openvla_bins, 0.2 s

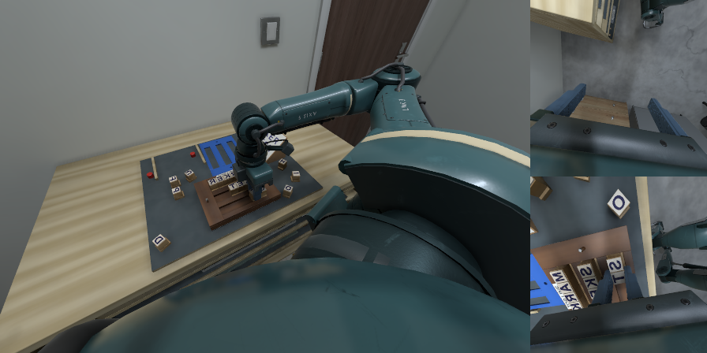R -29 43 488, 0 69 72, 49 63 -60, 21. L -528 323 87, -1 69 73, 48 64 -60, 110. Base. Head -46 46. Camera 435, 0 -70 -72

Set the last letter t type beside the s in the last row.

128 128 128 129 129 127 71 128 128 128 128 128 128 255 128 128 128 128 128
